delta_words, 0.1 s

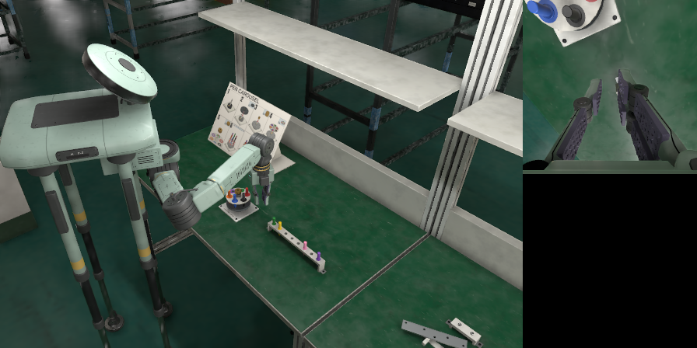R -2 1087 1293, -1 100 1, 95 0 31, 20. Base. Camera 2013, 0 60 80, 100 0 0

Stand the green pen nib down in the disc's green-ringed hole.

R right 30 down 11 near 29 tipnear 1 ccw 5 B500500500
